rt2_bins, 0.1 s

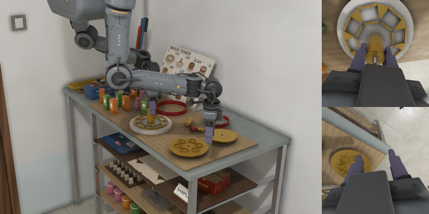R 333 -398 158, 0 0 -100, -74 -67 0, 57. L 371 83 96, 0 -1 -100, -37 -93 0, 39. Base. Camera -731 -1584 935, 53 76 -38, 82 -57 1

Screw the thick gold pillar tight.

0 128 128 128 128 128 128 101 128 128 128 129 130 82 164 128 128 128
